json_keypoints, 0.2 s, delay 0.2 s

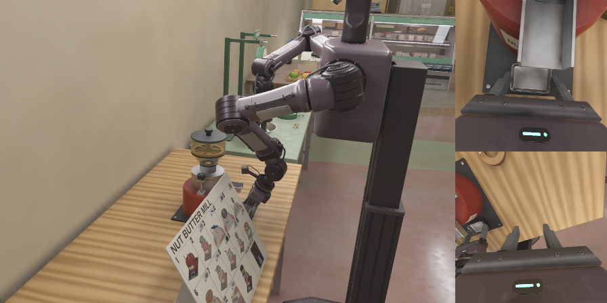R 358 -267 222, 0 0 -100, -26 -97 0, 48. L 354 2 36, 51 -5 -86, -1 -100 5, 79. Base. Camera 97 1282 780, 23 -90 -37, -97 -26 3
{"right": {"points": [358.1, -266.7, 341.9, 366.9, -233.8, 221.9, 349.1, -299.6, 222.0]}, "left": {"points": [292.7, 7.5, 138.8, 353.7, -47.9, 38.5, 354.2, 51.0, 33.1]}, "base": [0.0, 0.0, 0.000]}

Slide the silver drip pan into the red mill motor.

{"right": {"points": [357.9, -266.7, 342.0, 366.8, -233.8, 222.0, 349.0, -299.6, 222.0]}, "left": {"points": [301.5, 1.5, 137.3, 354.6, -45.6, 29.8, 355.0, 47.7, 29.6]}, "base": [-0.1, 0.0, 0.000]}
